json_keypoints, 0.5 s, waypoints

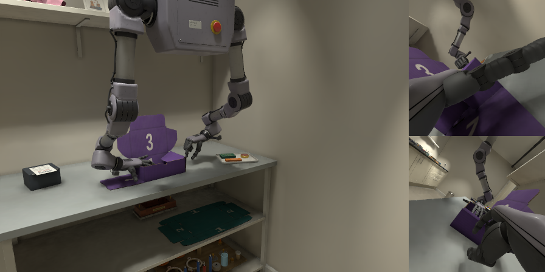R 282 -168 57, -2 45 -89, -4 89 45, 17, tips 15 24 124, 22 69 125, 5 43 74, -11 40 66, -27 38 59. L 267 104 -5, 8 -47 -88, 1 88 -47, 96, tips 122 -1 32, 28 -127 113, 5 -132 118, -18 -127 112, -47 -132 68. Base. Camera -894 579 461, 79 -57 -21, -58 -81 0
{"right": {"points": [284.9, -222.8, 163.6, 283.0, -184.8, 48.2, 281.3, -151.7, 65.1], "thumb": [15.1, 24.2, 124.0], "index": [22.5, 69.3, 125.4], "middle": [5.0, 43.3, 74.4], "ring": [-11.3, 40.3, 66.0], "little": [-27.1, 37.7, 59.5]}, "left": {"points": [257.3, 160.3, 100.4, 267.5, 154.7, -32.3, 266.7, 52.5, 22.6], "thumb": [122.1, -1.3, 32.2], "index": [28.3, -126.8, 113.1], "middle": [5.0, -131.6, 118.4], "ring": [-18.2, -127.2, 112.4], "little": [-46.7, -132.2, 68.2]}, "base": [0.0, 0.0, 0.000]}

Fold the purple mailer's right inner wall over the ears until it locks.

{"right": {"points": [281.3, -191.4, 180.0, 279.2, -141.9, 69.1, 277.6, -110.7, 89.3], "thumb": [15.2, 24.0, 123.9], "index": [22.2, 69.4, 125.4], "middle": [5.0, 43.3, 74.5], "ring": [-11.3, 40.3, 66.1], "little": [-27.1, 37.7, 59.6]}, "left": {"points": [252.6, 161.2, 92.5, 262.0, 154.4, -40.3, 261.5, 52.7, 15.5], "thumb": [122.0, -0.5, 31.8], "index": [27.9, -126.6, 113.0], "middle": [5.0, -132.4, 118.3], "ring": [-17.8, -127.1, 112.5], "little": [-46.8, -134.3, 63.5]}, "base": [0.0, 0.2, 0.000]}
